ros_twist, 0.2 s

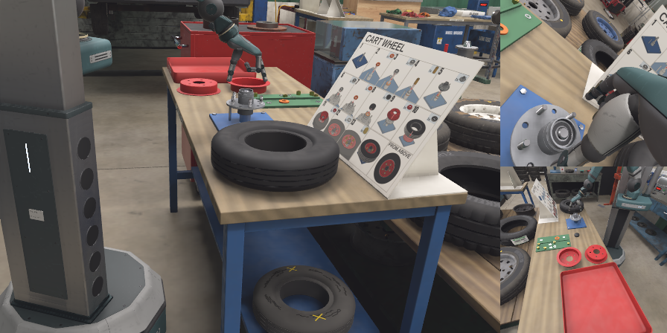R 272 -484 954, 2 -1 -100, 36 -93 2, 67, tips 15 -9 124, 15 103 124, 6 43 74. Base. Camera -1130 -848 1261, 90 22 -39, 26 -97 5

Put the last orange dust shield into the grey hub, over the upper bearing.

twist: {linear: {x: 0.162, y: -0.035, z: 0.020}, angular: {x: 0.00, y: 0.00, z: 0.29}}
gripper: {position: 0.048}
thumb: {thumb_x: 0.000, thumb_y: 0.016, thumb_z: -0.013}
index: {index_x: 0.004, index_y: -0.013, index_z: -0.001}
middle: {middle_x: 0.000, middle_y: 0.000, middle_z: 0.000}
cmd_vel: {linear: {x: 0.000, y: 0.000}, angular: {z: 0.00}}
